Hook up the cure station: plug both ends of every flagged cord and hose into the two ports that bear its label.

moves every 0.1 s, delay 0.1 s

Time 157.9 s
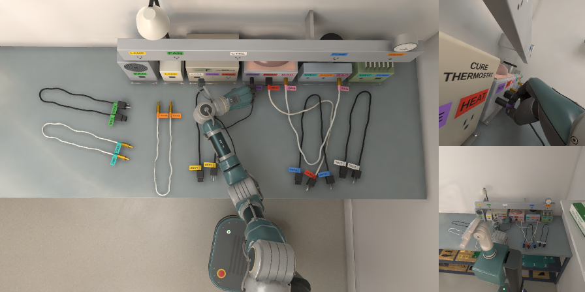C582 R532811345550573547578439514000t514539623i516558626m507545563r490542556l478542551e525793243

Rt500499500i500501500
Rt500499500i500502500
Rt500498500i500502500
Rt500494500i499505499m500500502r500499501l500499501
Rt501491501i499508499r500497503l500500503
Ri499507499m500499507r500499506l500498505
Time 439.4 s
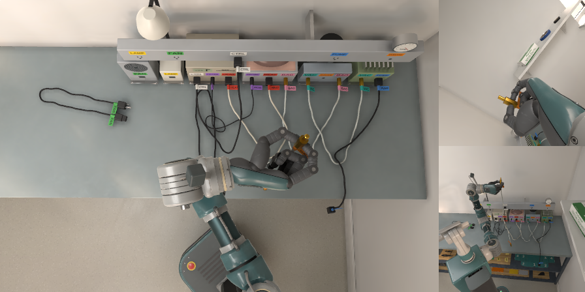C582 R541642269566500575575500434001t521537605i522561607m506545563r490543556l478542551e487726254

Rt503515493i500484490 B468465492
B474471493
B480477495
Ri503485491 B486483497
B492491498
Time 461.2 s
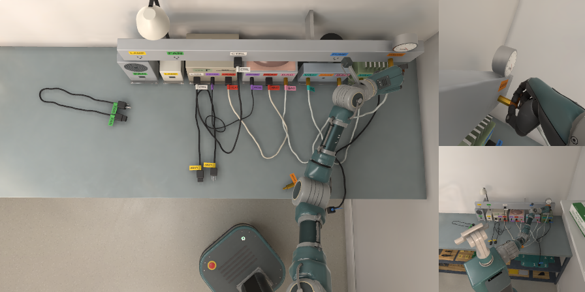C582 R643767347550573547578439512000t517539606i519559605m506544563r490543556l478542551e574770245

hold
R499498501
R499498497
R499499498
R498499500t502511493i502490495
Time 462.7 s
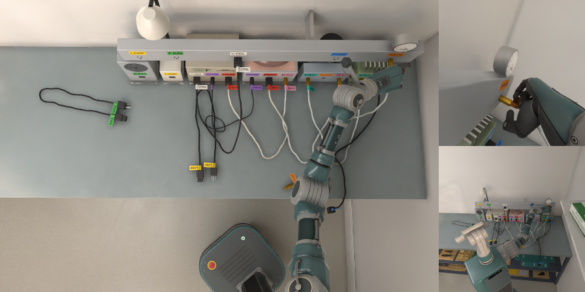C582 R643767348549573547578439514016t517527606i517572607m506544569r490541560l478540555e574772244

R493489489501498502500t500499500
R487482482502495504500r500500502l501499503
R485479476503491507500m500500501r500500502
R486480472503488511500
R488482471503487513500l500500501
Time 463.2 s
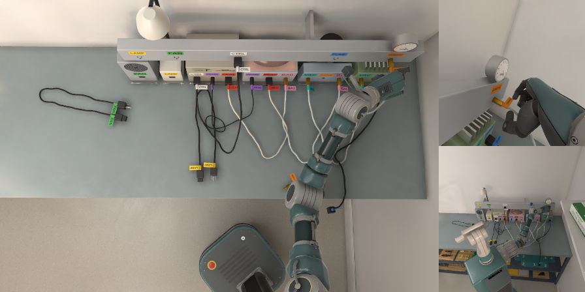C582 R637760340538575554581445520016t517525606i517569608m506544574r490540566l479539559e571776241

R488484473503487512500e504509490
R489487477503489510500
R492490483502491508500
R495494490
hold
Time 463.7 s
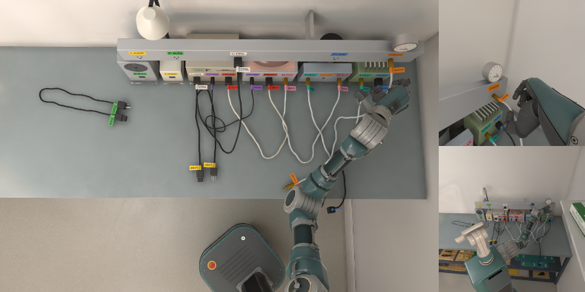C582 R631753329512577563584459534016t517525606i517569608m506544574r490540566l479539560e571781236

hold
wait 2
Rt501498504i499503506
Rt501488514i498515515
Rt501475518i498528516
Rt498469513i499531509
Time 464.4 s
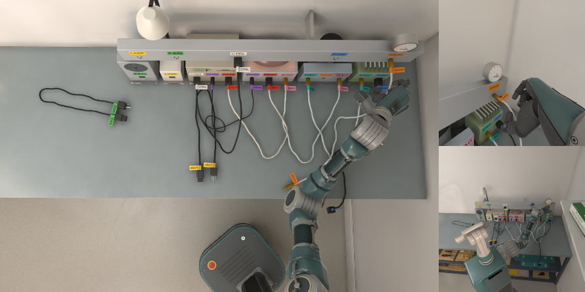C582 R631753329512577562584459534027t518519615i515578619m506544574r490540566l479539560e571781236

Rt499474504
Rt498486499i501509499
Rt499494498
hold
R499500497500499501500t499505501i500497501
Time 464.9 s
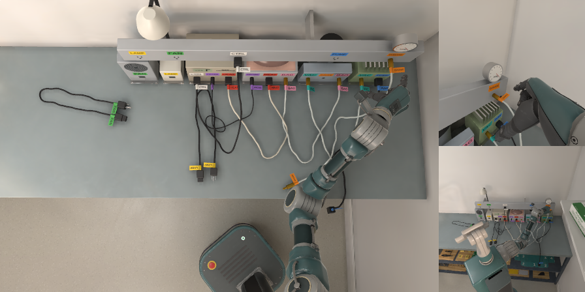C582 R631753329512577562584459534070t516489623i515605624m506544574r490540566l479539560e571781236

R496505491500495502500t499511501i499492501
R492511483499490503500t500517501i500488501
R488517475499486504500i500490500
R485520470499483504500t500512500
R483522468498482505500t500512500i500493499
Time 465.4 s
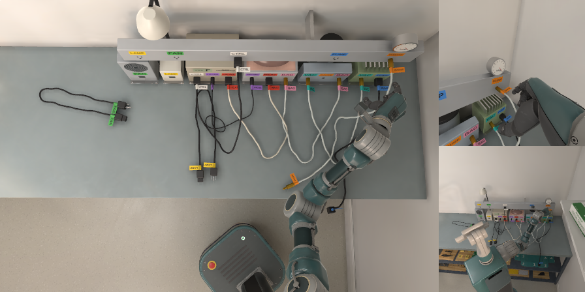C582 R626759322498578562580463548047t515505624i515591626m506544574r490540566l479539560e572788227

R483522469498481505500t500514500i500489500
R483523470497481505500t500512500i500488500
R483522470497481504500t500510500i500488500
R483522470497481504500t500502500i500488500
R482522470497481504500t500504499i500493499r500500499l500501499
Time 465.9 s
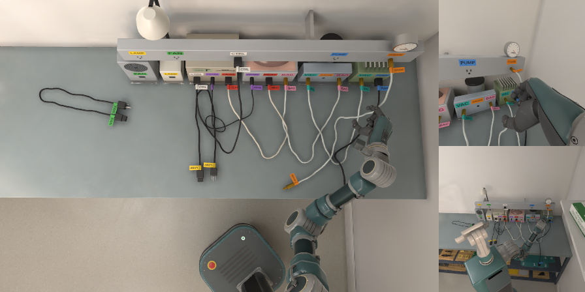C582 R617770307474580555563471572025t515521624i515578625m506544574r490540566l479539560e574794215

R482522470496481504500t500499500i500499500r500499500l500501500
R482522470496482504500t500501500i500497500
R482522471496482504500t501511498i502486497m500500498r500500498l501500499
R482523471495481503500t500501500i500498500m500500501r500501500l501500500
R482521472495481502500t500506499i500494499m499500500r500501500
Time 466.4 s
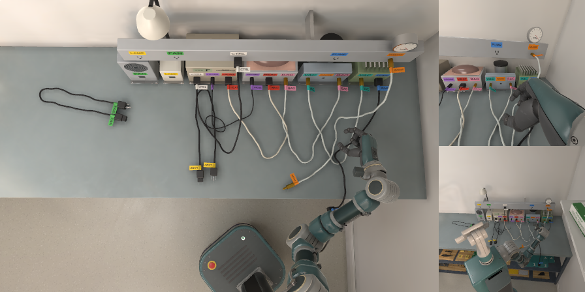C582 R607783290453580537537480591016t515525624i516568625m506544574r490540566l479540559e577799202

R481519472495481503500t499495501i498507501m500500501r500500501
R480515472495481503500i499504501
R480512472495481502500e513500482
R480512472495481501500e521497474
R481516471495482501500e527495467
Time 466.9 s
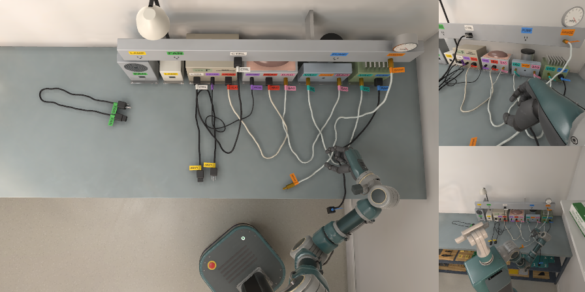C582 R595793273441580507500490600017t515524624i515569626m506544574r490540566l479540559e583800189

R480523472495482500500e527492464
R480529473495483500500e524491467
R484528478495486500500e518491474
R488524485497490500500e514492482
R493514493499495500500e509495491
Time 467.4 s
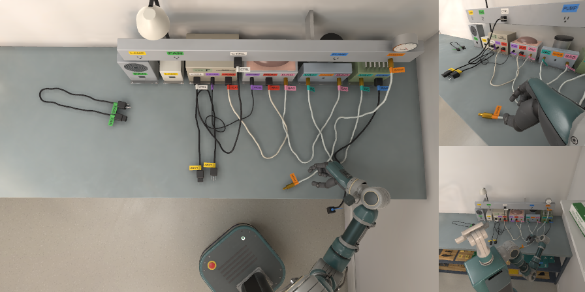C582 R586806259442580482470499595017t515524624i515569626m506544574r490540566l479539559e594795172

R498505497
hold
R499499500500500500500
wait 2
R499500500
R498500501
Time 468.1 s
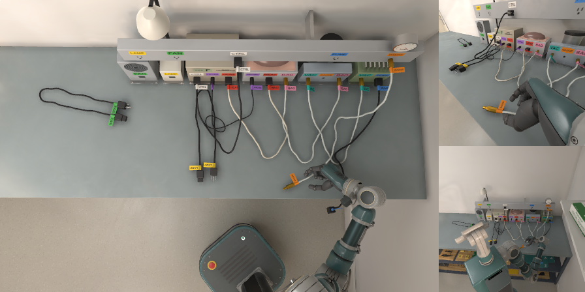C582 R585809257442579480467500595017t515524624i515569626m506544574r490540566l479539559e595795171

hold
R499500500
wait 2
R490506496502500500500
R481512492504500501500
R474518489506500501500
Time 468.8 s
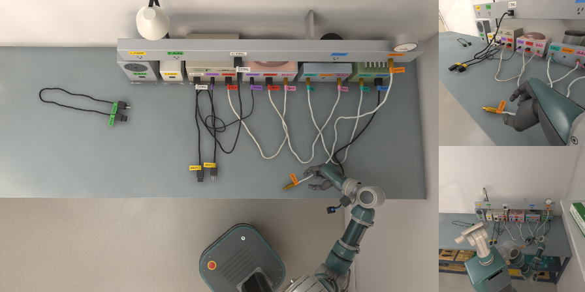C582 R584810257442580481468499595017t515524624i515569626m506544574r490540566l479539559e594796171

R473522489506500501500
R480523492
R490519496
R496512499
Rt499500500
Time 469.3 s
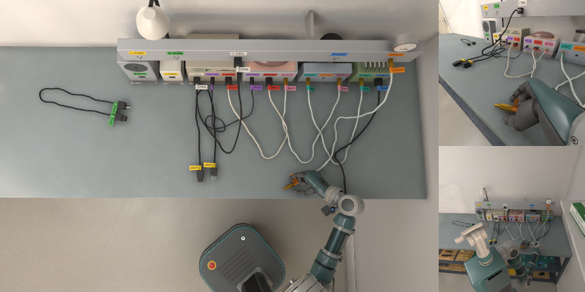C582 R573820253441580487468491594017t516524624i515569626m506544574r490540566l479539559e583798162

R498504499t496499501
Rt495498501
Rt494498501
Rt493497501
Rt494500501i500496500
Rt496504500i500494500
Rt496505500i500494500
R498504499501500500500t496505500i500494500
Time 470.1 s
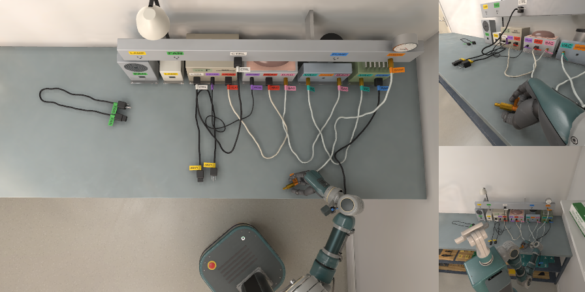C582 R573820253441580486467492594013t519527625i515567626m506544574r490540566l479539559e583798163

R498504500t496505500i501494500
Rt496505500i501494500
Rt495506500i501493500
Rt496506498i501493498
Rt497518493i503482492m500500498r500500498l500500498
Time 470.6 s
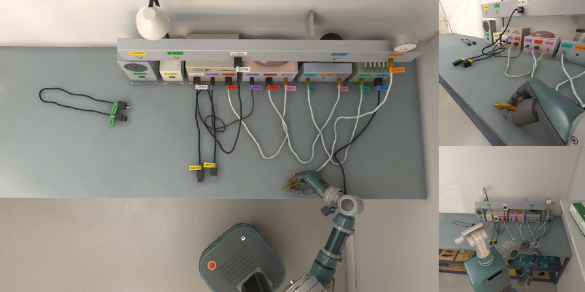C582 R573821253441580487467491594005t520532625i516560626m506544574r490540566l479539559e583798162

Rt498529487i505472485m500500497r500500497
Rt499533485i506470484m500500497l500500497
R498500499m500500497r500500497
R498497500m500500497r500500497l501500498
R499490500m500500497l501501498
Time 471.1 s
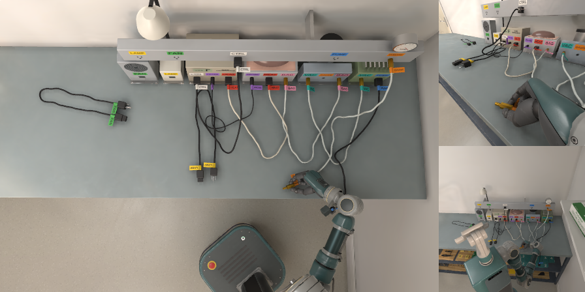C582 R573821253441580487467491594002t521533624i516557625m507544571r490540563l479540556e583798162

R500482500t498525490i504477490m500500497r500500497l501501498
R501474501500502500500t497516494i503485494m500500497l500500498
R501471503500503500500t496515495i502486495m500500497r500501497l500500498e505500507
R500480503t497515495m500500497l500500498
R499492501500501500500t500515495m500500497
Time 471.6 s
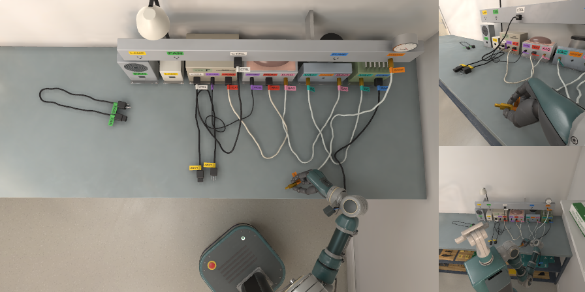C582 R573811254441580488469491595003t518533624i517558626m507544566r491540559l479540553e585798163

Rm500501498r499501498l500501498
hold
hold
Rt501515495m500500499r500502499l500501500
R500501499
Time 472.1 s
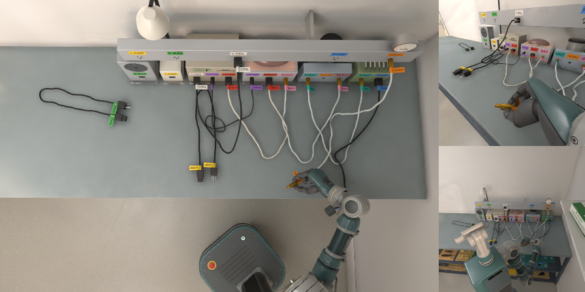C582 R573809254441580489470491595004t518533624i516558626m507545563r490541556l478541551e585798164

hold
hold
hold
R502486507499506500500
R505473514498511499500
R507468519498515499500
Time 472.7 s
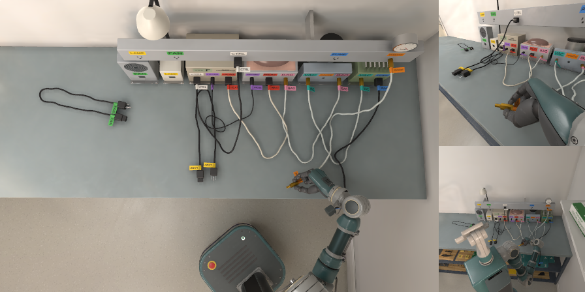C582 R574807255440579490474492596004t518533624i516558626m507545562r490543556l478542551e585798164

R508469522498518499500t502515495
R509472523498519499500e501502521
R509476523498518500500e499502522
R508479523498518500500
R508482522498519500500
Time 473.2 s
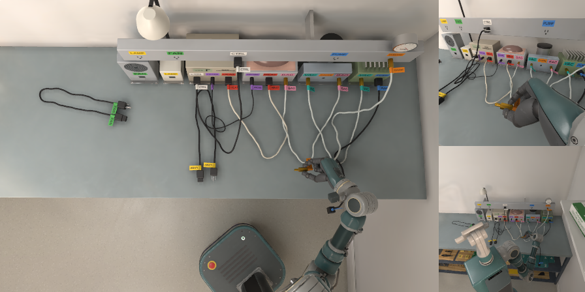C582 R579792268441580506504496600003t519533624i516558626m507545562r490543556l478542551e587799174

R508484522498519500500
R508487523498518500500
R508489523498518500500
R508491522498518500500
R508493522498518500500
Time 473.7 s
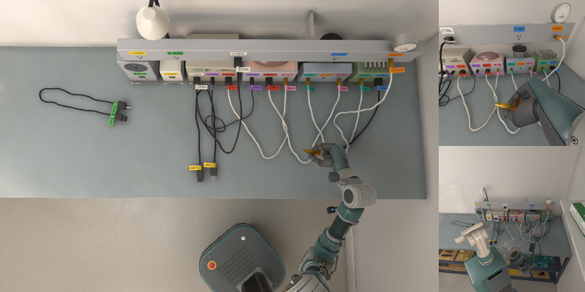C582 R584784281445581522538501592003t520533624i516558626m507545562r490543556l478542551e586799186

R508495523498519501500
R508497523498519501500
R508499522498518501500
R508501522499518501500
R508504522499519501500
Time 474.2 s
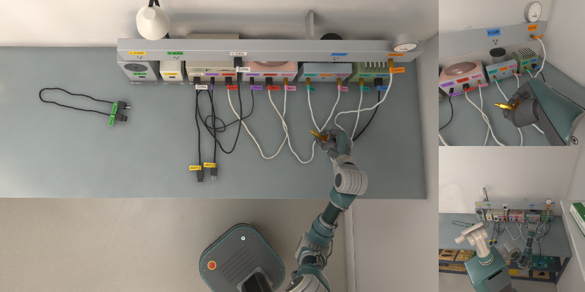C582 R589782295454581536567505574003t520533624i516558626m507545562r490543556l478542551e582798198

R508506522499519501500t501516495i503484494
R508507523498518501500
R508509523498518501500t500515496i502486495
R508511523499519502500t499516495i502484494
R507514522500519502500t499519493i503481492
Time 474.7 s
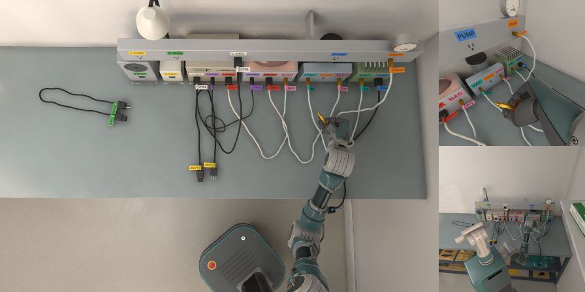C582 R594786308466581547588509547003t521533624i516558626m507545562r490543556l478542551e575797209

R507516522499518502500t499516495i503484494
R508518522499518502500t500519493i504481492
R509520523500519502500t500522491i504478490
R508525523500519501500t500525490i504475488
R507528524500518501500t500528488i503472486e491489521
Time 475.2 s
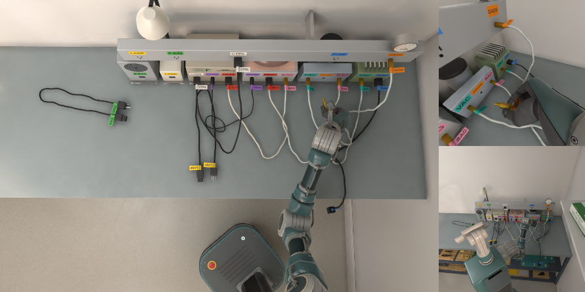C582 R599795321481581556598514514003t521533624i519558626m507545562r490543556l478542551e566794219

R506529529500515502500t501531486i504469484e496486525
R505528534500511502500i506470485
R503520532500506501500
R500511525t499530486
R500503513
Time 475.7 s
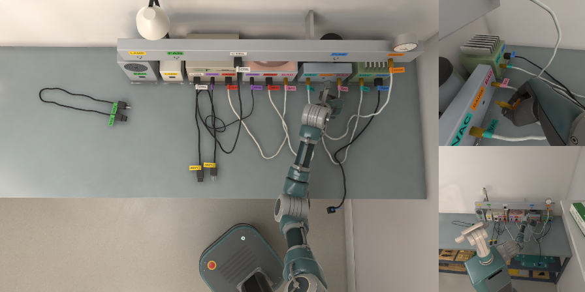C582 R602810338492581558598517490002t523534624i516557625m507545562r490543556l478542551e563786232

R500499503
Rt497526489i505473487
Rt496518493i504480491l500500499
Rt495512496i503486494
hold
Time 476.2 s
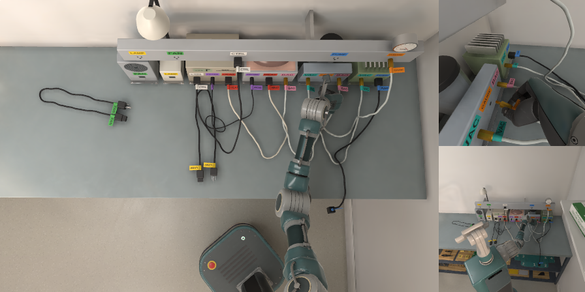C582 R602811342492581558598516490002t523534624i517558626m507545562r490543556l478542551e563783235

hold
R500498498t498515496i501486495
hold
hold
hold
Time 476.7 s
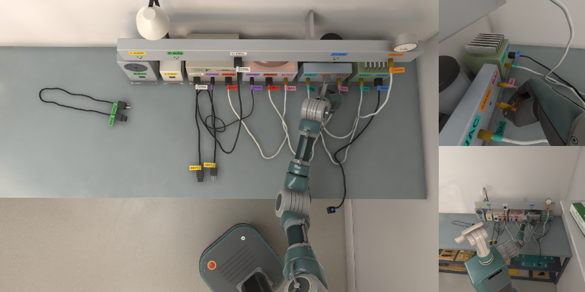C582 R602811342492581558598516490003t520533625i516558625m507545562r490543556l478542550e563783235

R499499502
R497499506
R498499506
R499499503
R500498501
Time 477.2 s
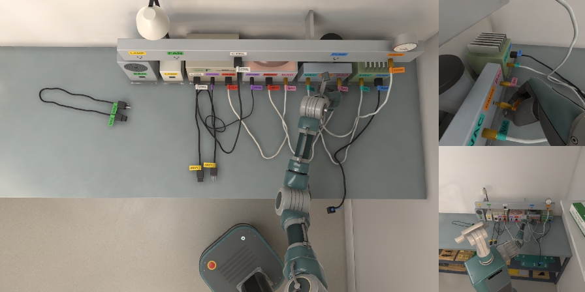C582 R602811344492581558598516490003t520533625i516558625m507545562r490543556l478542550e563782237

R500498500
R501498501
R501499501501500500500
hold
hold
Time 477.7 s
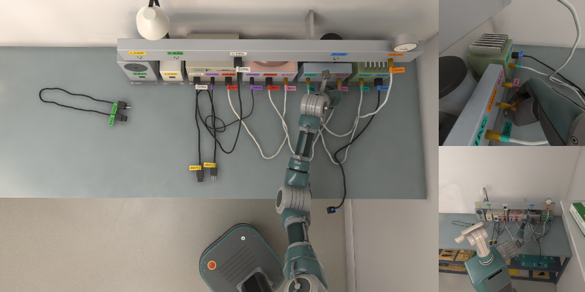C582 R602811346492580559598517490003t519533625i516558625m507545562r490543556l478542550e563781238

hold
R500499499
R500499499500499500500
R502499500501497500500
R503500501502496499500t500514495l500500501
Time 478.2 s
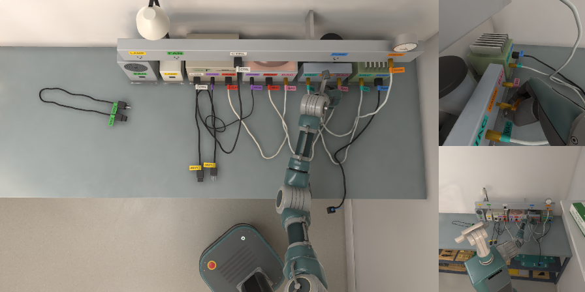C582 R602811346492580559598517491003t520533625i516558625m507545562r490543556l478542550e563781238

R502499502
R500499502501499500500t502516494i503484494
R499499503t502520493i503481492l501500500
R499499504t503522491i504478490
R499498505t503525490i505475489
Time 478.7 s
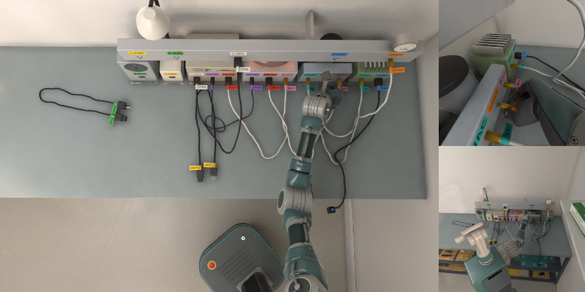C582 R603812347490580560599516495003t518533624i516558625m507545562r490543556l478542551e564781238

R499498505t504528488i506472487
R499498504t505531486i507470484
Ri506470484
Rt504530486
hold
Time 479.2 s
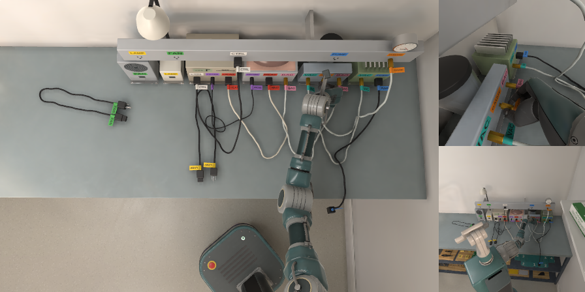C582 R602812348490580560599516495002t519534624i516558625m507545562r490543556l478542551e564780238

hold
R501498500
R502498499t503523491i504477490
Rt501508498i501492498
R501498499t500499500i499500500
Rt500499500i499501500
R500499499t500499499i500501499
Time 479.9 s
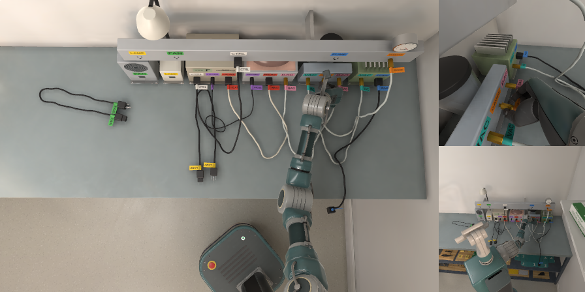C582 R603812348490579560599516495005t518532625i516559626m507545562r490543556l478542551e565780238

Rt501499499i500502499
Rt500495500i500506500m500500502r500499501l500499501
Rt498491500i499509500r500499502
Rt497493500m500500505r500498506l501498505
Rt497497500m500499508r500499504l500499504
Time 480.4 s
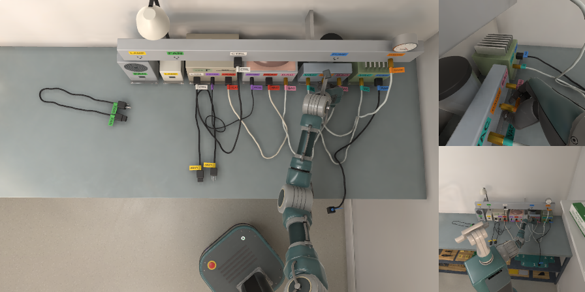C582 R603812348490579560599516495012t518527624i516565625m507545564r490542557l478541551e565780238

R500499498500500499500m500498508r500498507l501498506
R499498498498498494500m499499506r500499505
R498498499495496487500l501499504
R497498499494495484500m500501502r500500502
R497498499494495484500
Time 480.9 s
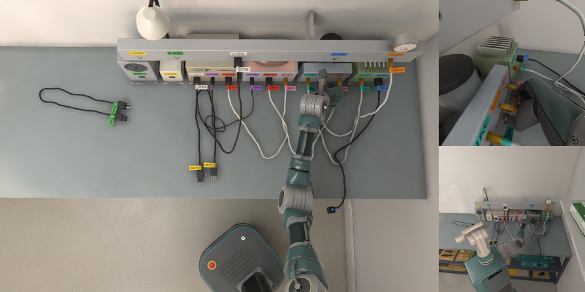C582 R603812348496582557600507498017t515524624i515570625m506543573r490540565l479539558e565780238

R497498498495495484500
R497498498496495483500
R497499498496495483500
R497499498496496483500
R497499494496497483500
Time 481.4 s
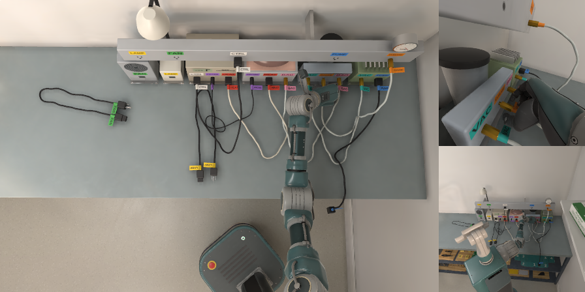C582 R602811347517585549597476508017t515524624i515570625m507544574r490540566l479539560e566781237

R497499490497497483500t499502500i500498500
R496500489498497484500t500503500i501496500
R497500489498498486500t501513497i502487497m500500498r500500498l500501498
R499499493499499491500t500501500i500499500m499500500r499500500l500501500
R500499497t501510498i501491498m500500499r500500499l500500499
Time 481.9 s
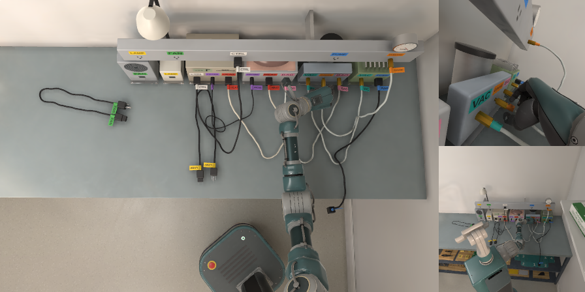C582 R601811344540579546585449514011t515528624i516565625m507544574r490540566l479539559e567784233

Rt499495502i499505502m500500501r500500501l500500501
Rm500500501
hold
R499500498
R498501499500499501500t500504500i500497500
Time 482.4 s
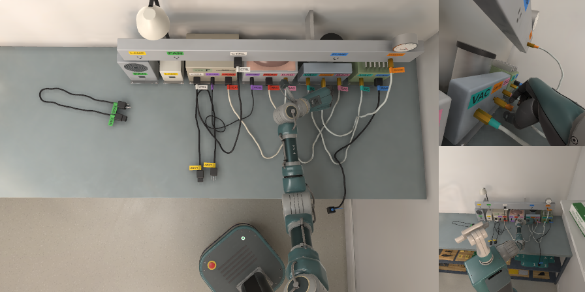C582 R601811343542578546583447515012t515528625i516566626m506544574r490540566l478539559e567785233

Rt500507500i500494500
Ri500494500
R500499498t500506500i500494500
Rt500505500i501494500
Rt500505500i501493500
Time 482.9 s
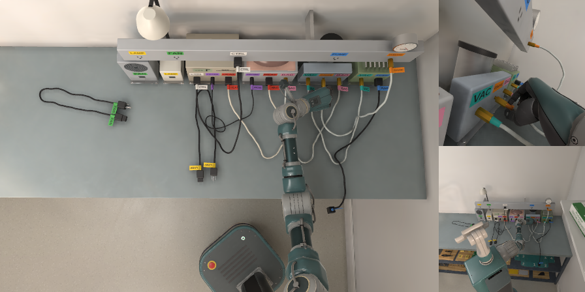C582 R601812343541579546584447516002t515534625i516560626m506544574r490540566l478539559e567785233

Rt500502499i500496499
Rt501513495i502486494m500500498r500500499l500500499
Rt503524489i505476488m500500497r500500497l501500497
Rt503531485i506469483m500500497
Rm500500497r500500497
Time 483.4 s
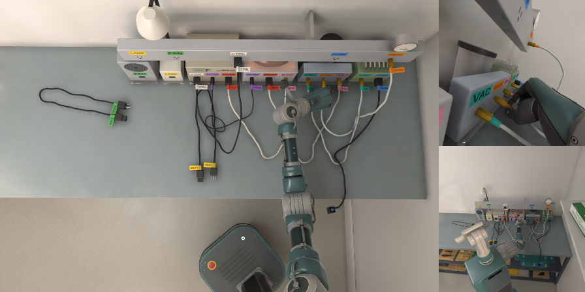C582 R601812343541579546584447516000t516537624i516557626m506544573r490540565l478539558e567785233

R499498502t503529486i506470484m500500497r500500497l501500498
R498498506m500500497l500500498
R497498509t503529486m500500497r500500497l500500498
R497499511m500500497r500500497l500500498
R497500512
